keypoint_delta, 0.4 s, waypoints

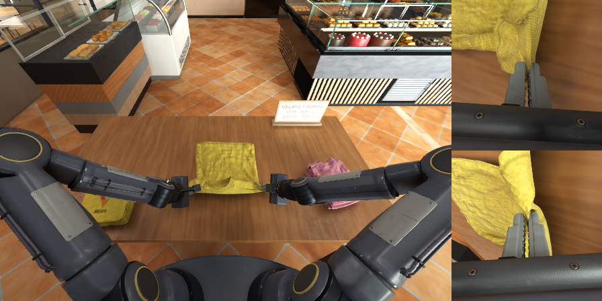R 162 688 391, -37 79 49, -10 50 -86, 4. L -145 686 377, 24 83 50, 7 50 -86, 3. Base. Head 0 49. Camera 1592, 0 75 66, 100 0 0

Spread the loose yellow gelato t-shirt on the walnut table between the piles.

R502539457497526453499514458 L500540455499515457501527453 E501500
